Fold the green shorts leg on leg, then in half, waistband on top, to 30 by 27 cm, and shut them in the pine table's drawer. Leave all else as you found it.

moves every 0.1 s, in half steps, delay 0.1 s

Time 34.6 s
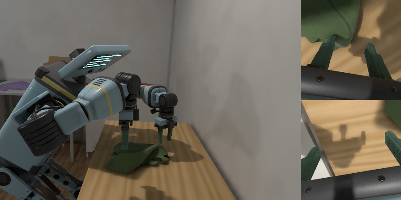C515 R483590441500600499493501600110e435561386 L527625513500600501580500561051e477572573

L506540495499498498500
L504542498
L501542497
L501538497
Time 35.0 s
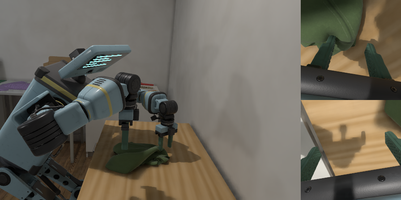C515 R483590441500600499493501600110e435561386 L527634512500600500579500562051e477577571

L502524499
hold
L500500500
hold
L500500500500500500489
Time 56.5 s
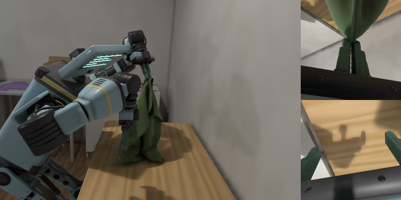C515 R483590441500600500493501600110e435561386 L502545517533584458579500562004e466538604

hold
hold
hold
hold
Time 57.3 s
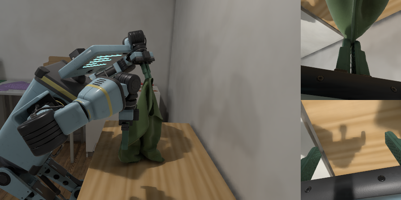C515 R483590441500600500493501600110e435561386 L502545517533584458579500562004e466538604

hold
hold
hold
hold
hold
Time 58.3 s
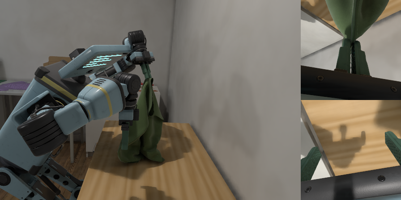C515 R483590441500600500493501600110e435561386 L502545517533584458579500562004e466538604

hold
R502498508507510505500
R506498515515520512500e513510503
R508498516519522515500
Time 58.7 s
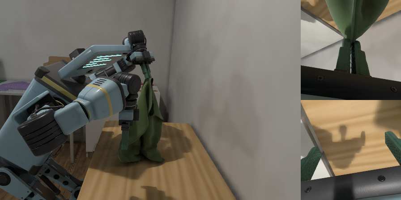C515 R483590441499600502496498600110e435561386 L501545517533584458579500562004e466538604

R506498517519522515500
R506496517518522513500
R506498517518522513500
R506498517519522515500
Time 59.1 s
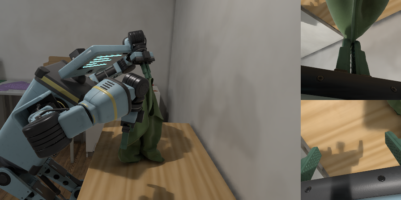C515 R484590445489598517514485598110e437563387 L502545517533584458579500562004e466538604

R506496517519522515500
R508496516518524513500
R508496516518524513500
R509496518519522515500
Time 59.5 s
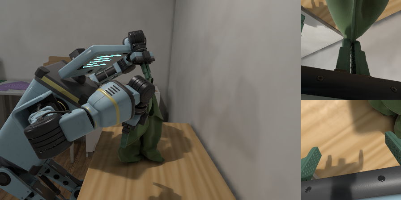C515 R486589449483593533533474591110e438564387 L502545517533584458579500562004e466538604

R509496518519522515500
R508496516518522513500
R508494516518522513500
R508494516518522513500
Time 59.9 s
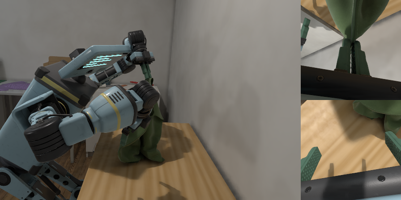C515 R488588453480585549551467579110e437566386 L502545517533584458579500562004e466538604

R511494517518522513500
R511494517519524515500
R511494517519524515500
R510496515518522513500
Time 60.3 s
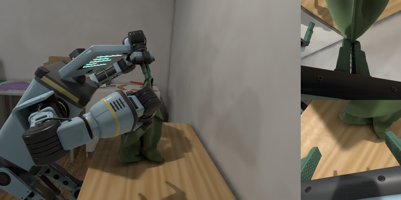C515 R490586456480575563568464564110e436568385 L502545517533584458579500562004e466538604

R512494514518522513500
R512494514518522513500
R511494517518522513500
R511494517519522515500
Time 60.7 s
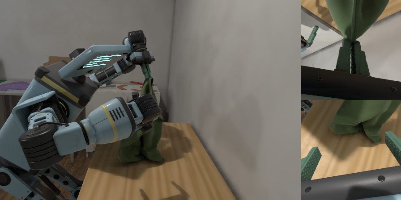C515 R493585460485564576581464546110e434570384 L502545517533584458579500562004e466538604

R512494514519522515500
R512494514518522513500
R512494514518524513500
R514494513518524513500
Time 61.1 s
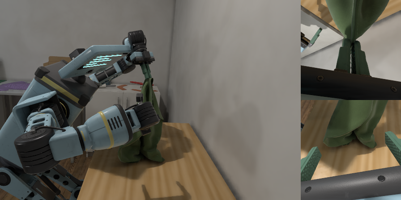C515 R495584463492551586591469527110e432572383 L502545517533584458579500562004e466538604

R514494513519522515500
R514494513518522513500
R513494511518522513500
R513492511519522515500
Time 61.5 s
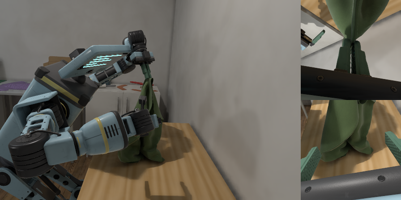C515 R498583466503538592597477507110e428575382 L502545517533584458579500562004e466538604

R513494511518522513500
R514494513518524513500
R515494512518524513500
R514494511518522513500
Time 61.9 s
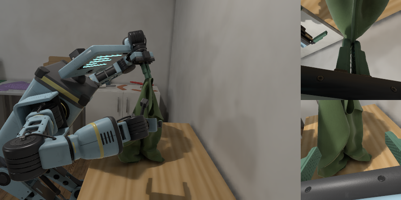C515 R501581469516526595598488487110e425576381 L502545517533584458579500562004e466538604

R512496510516520514500
R507496505511514508500
R503498501
R500500500500500500500
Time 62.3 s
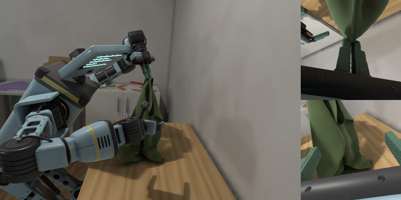C515 R504580471527518595596500472110e422578380 L502545517533584458579500562004e466538604

hold
R502498504500498500488
R503494519504494498500
R503492537506490499478e534486509 Le500502500
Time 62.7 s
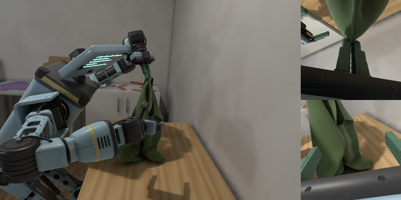C515 R504580472527518595596500473109e423577380 L502545517533584458579500562004e466538604

R505490545506486499500
R507486544506486499488
R507490544506486499500
R505490545508486498489
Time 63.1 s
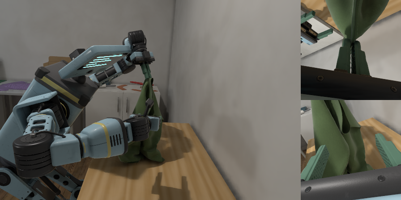C515 R505578480518513598598500482075e431575383 L502545517533584458579500562004e466538604

R504488543508486498500
R505490540506488499500
R504494525
R499498507502498499500
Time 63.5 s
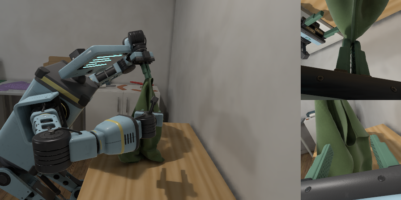C515 R506575490508507599600500492064e441574387 L502545517533584458579500562004e466538604

hold
hold
R504508512500494500494
R507516526498486501488
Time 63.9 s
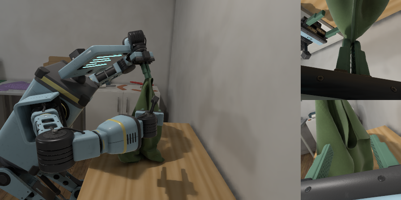C515 R506575491507507600600500493064e442574387 L501545517533584458579500562004e466538604

R505516531499484503500
R502512530500486500486
R498510530500488500500
R498506530500492500487e528494519
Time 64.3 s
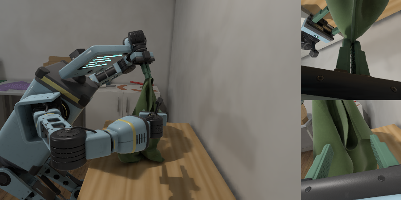C515 R507578497496507600600500504061e450574392 L502545517533584458579500562004e466538604

R496504531500494500500e522490516
R496504531500496500500
R496504531
R496502531500498500500
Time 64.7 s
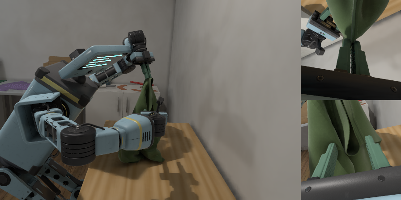C515 R506579503491507599600501509048e455573396 L502545517533584458579500562004e466538604

R497500520
R499500507500498500500
hold
hold
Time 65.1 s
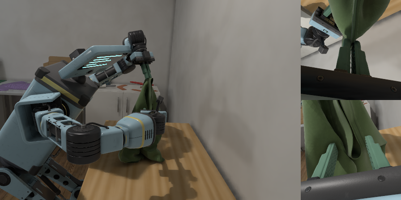C515 R505580508489507599599501511048e457573398 L502545517533584458579500562004e466538604

hold
hold
hold
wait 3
R502500490500496500496
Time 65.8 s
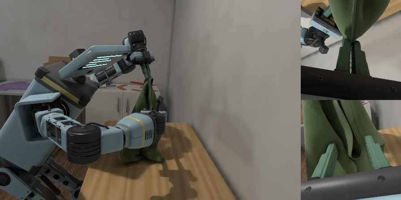C515 R505580508489507599599501511048e457573398 L502545517533584458579500562004e466538604

R502500481500492500492
R503502480499490498500
R503502487499488498492
R505502497500482500500
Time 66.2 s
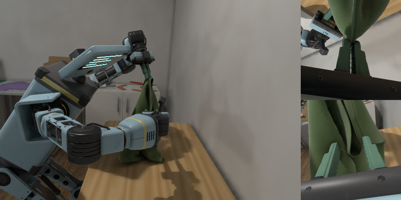C515 R506580504483507598599500517033e458574398 L502545517533584458579500562004e466538604

R507502501500480500500
R504502507500486500500
R497502513500492500500
R492500520500494500500
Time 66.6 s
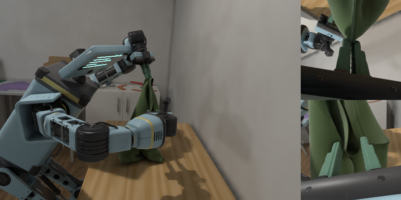C515 R507580505472507596596500528032e463574402 L502545517533584458579500562004e466538604

R491500522
R494500514500498500500
R498500505
R500500500
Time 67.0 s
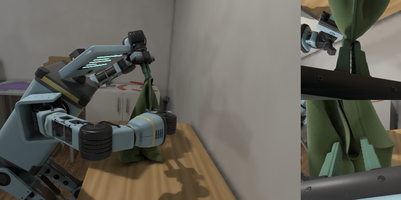C515 R505580508469508595595500531032e465574405 L502545517533584458579500562004e466538604

hold
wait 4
R501500497500500500494
R499500494500500500488
R499498494
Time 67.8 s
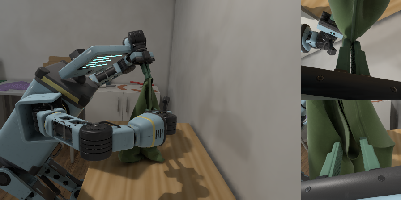C515 R505580508469507595595500531026e465574405 L502545517533584458579500562004e466538604

R500498496
hold
hold
R500500500500500500490
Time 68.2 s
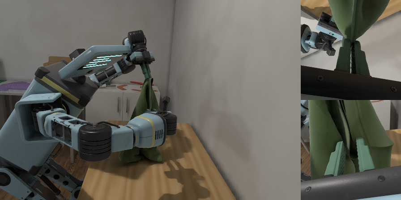C515 R505580507469507595595500531020e464574404 L502545517533584458579500562004e466538604

R499500498500500500490
R499500498500500500495
R500500500500500500495
hold
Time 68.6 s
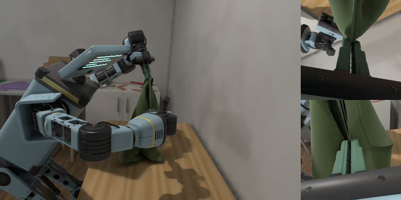C515 R505580507469507595595500531003e464574404 L502545517533584458579500562004e466538604

hold
hold
hold
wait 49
R500496500 L500494500
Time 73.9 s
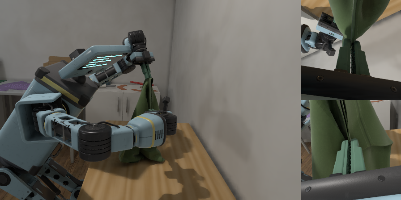C515 R505580507469507595595500531003e464574404 L502545517533584458579500562004e466538604

R498484501e499514498 L497484499e509502491
R498470501e498522501 L496470500e515500486
R499460498e497512504 L497458499499500498500e511490483
R500450500e499504507 L500448500e507480478
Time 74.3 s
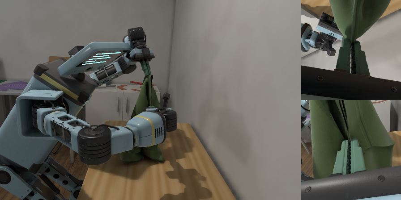C515 R505575507469508595595500531003e464577404 L501540517534584458579500562004e467538602

R498448501502500499500e500498509 L498448501e504474478
R498456501e499490507 L498454501e502472486
R500460500e499486507 L500460500e501472488
R500460500e500484509 L500458500e499470489
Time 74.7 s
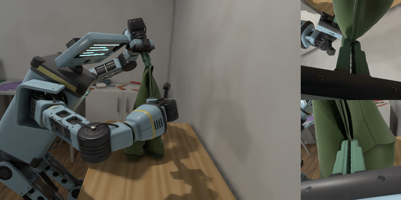C515 R505565507470507595595499531003e464576406 L501529517534584457579499562004e468533598

R500462500e498482510 L498462501502500499500e500472491
R498458501e498480510 L497458499e499468489
R498456501e497478513 L499454498e496466488
R500460500e498480514 L500458500e497468490
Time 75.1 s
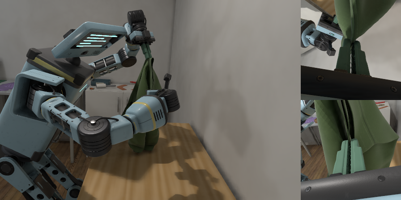C515 R505555507470507595595499531003e463572408 L501520517534584458579498562004e468526596

R500460500e497482517 L501460502e497470490
R500468500e496486518 L503468501e497476490
R503482501e494494519 L504480500498500501500e498486492
R503500501499500503500e497510517 L504498500499500503500e504504494
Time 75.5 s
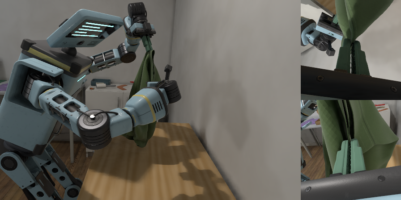C515 R505547507470507595595499531003e462568411 L501512517534584458579499561004e467520593

R501504502e500512509 Le504508494
R500504500
L497494499
hold
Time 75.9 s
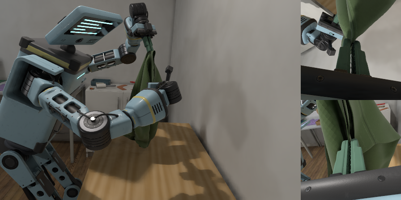C515 R506548507470507595595500530003e462569413 L502513517533584458579500562004e468521592

hold
hold
hold
hold
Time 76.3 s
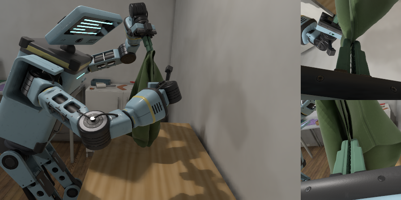C515 R506548507470507595595500530003e462569413 L502513517533584458579500562004e468521592

hold
hold
hold
hold
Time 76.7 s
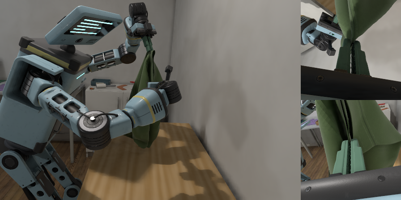C515 R505548507470507595595500530003e462569413 L502512517533584458579500562004e468521592

hold
hold
hold
hold
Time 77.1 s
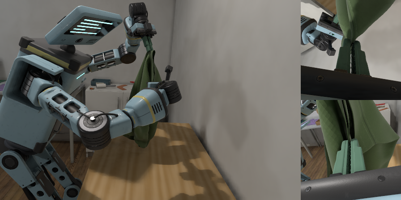C515 R505548507470507595595500530003e462569413 L502512517534584458579500562004e468521592

hold
hold
hold
hold
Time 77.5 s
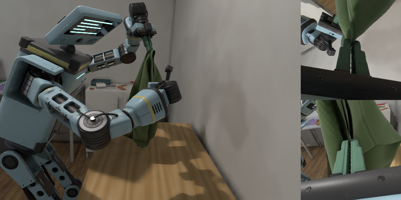C515 R505548507470507595595500530003e462569413 L502512517534584458579500562004e468521592

hold
hold
hold
hold
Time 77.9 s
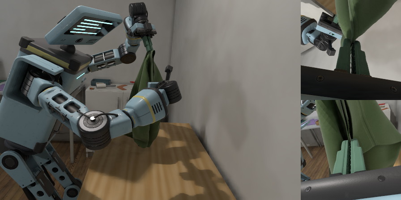C515 R505548507470507595595500530003e462569413 L502512517534584458579500562004e468521592

hold
hold
hold
hold
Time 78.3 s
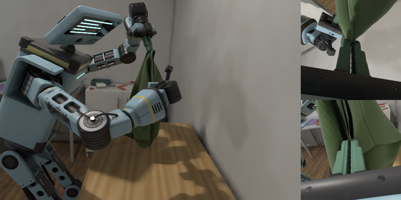C515 R505548507470507595595500530003e462569413 L502512517534584458579500562004e468521592

hold
hold
hold
hold
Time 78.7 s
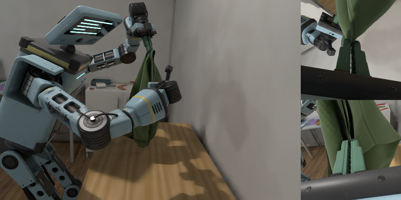C515 R505548507470507595595500530003e462569413 L502512517534584458579500562004e468521592

hold
hold
hold
hold
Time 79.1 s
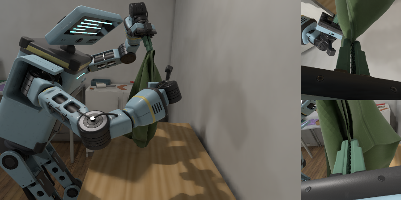C515 R505548507470507595595500530003e462569413 L502512517534584458579500562004e468521592

hold
hold
R500492487490502498500 L498502505496502497500
R500486473479504495500 L498504510494504496500e501510529
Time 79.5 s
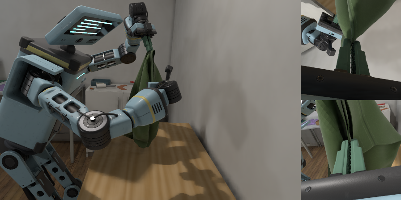C515 R505548507470508595595500530003e462569413 L501512517534584457579500561004e468521592

R501482470477506494500 L497506513493506495500e499506537
R500482473477506494500 L497506511493506495500e499514537
R500480473477506494500 L498508510491506496500e501518529
R501478475477506494500 L500510509491506496500
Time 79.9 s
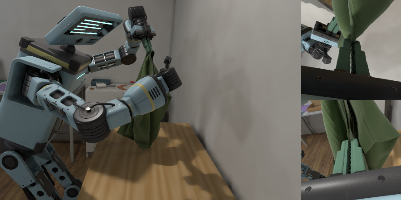C515 R506544500475526593597501526003e461561409 L501514519535580451581500558004e468523599

R501474479477506494500 L498508510493506495500
R498478483475506495500 L498512510494506496500
R498472487475506495500 L497510508493506495500
R497472490475506495500 L499512507491506496500
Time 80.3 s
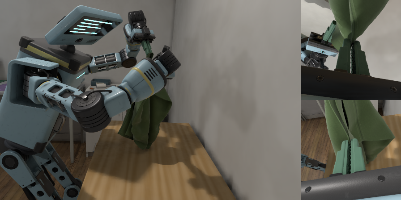C515 R506539496481544588598500521003e461552407 L501517521535576445584500554004e468528604

R495468491475504495500 L499512507491506496500
R495464491476504497500 L499512507493508495500
R495462491476504497500 L499514507494508496500
R496462493476504497500 L499516507492506497500
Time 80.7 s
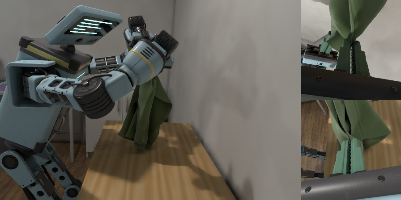C515 R505532494486560579598501517003e462542409 L501520523535571439587500550004e468535608

R496460493476506497500 L498518505492506497500
R497460495476506497500 L498516505493506495500
R497462495475504495500 L500516504493506495500
R495464496475504495500 L499516503492508497500
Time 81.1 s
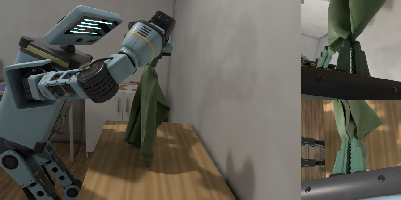C515 R504523492491574566599501513003e464531414 L500523524535566433589500546004e468541612

R496466502476504497500 L498516501492508497500
R496466506477504498500 L498516501491506496500
R494468514475502499500 L498516501492506497500
R493466522474502498500e497438547 L498516501494508496500
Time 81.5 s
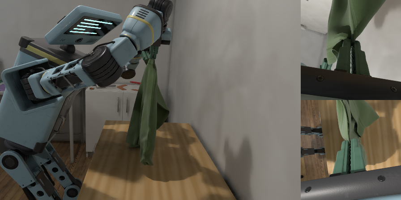C515 R503516493494585552599501510003e465520421 L500527524533561428591500541004e467548615

R493468526476504497500e491430548 L500516500494508496500
R492466529476504497500e486432552 L498518501492506497500
R494468532476502497500e486436561 L497518499492506497500
R494468532476502497500 L500514500492506497500
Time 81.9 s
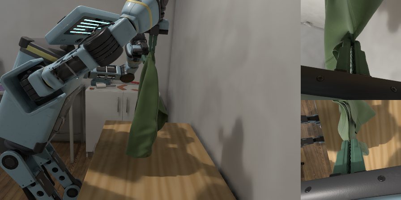C515 R502509499497594534600500508003e464506432 L500531524530556423593500537004e466555617

R495482521486502498500 L500510500495504498500
hold
hold
hold
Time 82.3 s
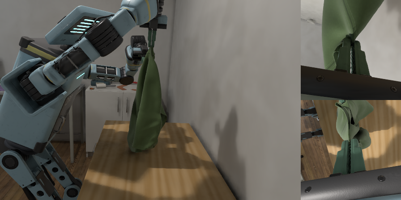C515 R501506503498597526600500507003e463499441 L500532524529553420594500534004e465559618

hold
hold
hold
hold
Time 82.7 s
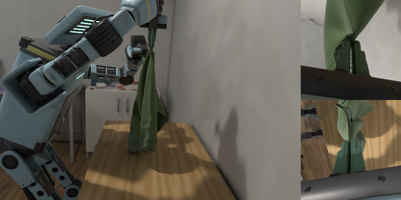C515 R501506503498597526600500507003e463499441 L500532524529553420594500534004e465559618

L499500498500500500536
hold
hold
hold
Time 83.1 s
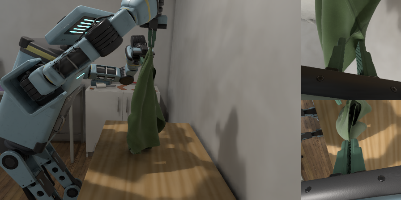C515 R501506502498597526600500507003e463499441 L500532524529553420594500534027e465559618

R500498500
hold
L499498503
L492484520
